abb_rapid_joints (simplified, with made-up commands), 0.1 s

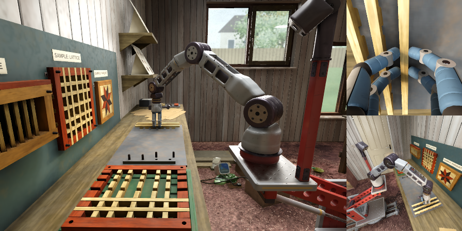R joints 43 49 77 0 54 -133, 776 -464 885, 0 0 -100, 1 100 0, 11, tips 18 -13 147, 18 14 147, -18 14 147, -18 -14 147. Torso joints 395. Camera 657 808 1245, 1 -97 -23, -100 -1 0
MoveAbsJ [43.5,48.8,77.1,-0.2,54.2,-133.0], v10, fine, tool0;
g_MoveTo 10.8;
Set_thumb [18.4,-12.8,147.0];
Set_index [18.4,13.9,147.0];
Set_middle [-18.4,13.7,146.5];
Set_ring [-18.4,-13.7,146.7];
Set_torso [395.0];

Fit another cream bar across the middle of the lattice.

g_MoveTo 0.0;
Set_thumb [18.4,-8.6,144.5];
Set_index [18.4,6.5,143.9];
Set_middle [-18.4,7.3,143.5];
Set_ring [-18.4,-7.7,143.7];
